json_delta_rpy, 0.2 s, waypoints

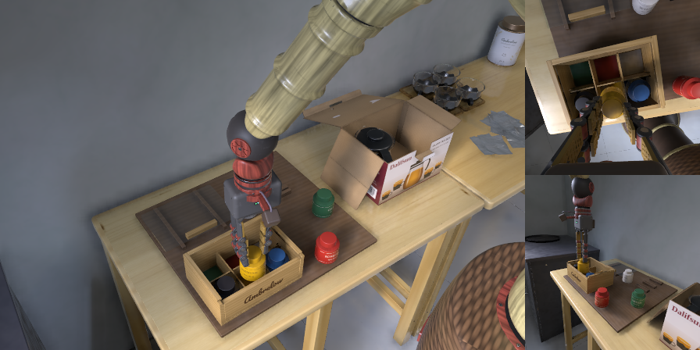R 532 106 891, 0 0 -100, -44 -90 0, 34. Camera 144 580 1640, 45 -58 -67, -78 -62 1

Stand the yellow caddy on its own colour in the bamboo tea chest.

{"arm": {"position": {"x": 0.8, "y": 0.2, "z": -28.2}, "rotation": {"roll": -0.1, "pitch": -0.3, "yaw": 0.2}, "grip": 0.22}}
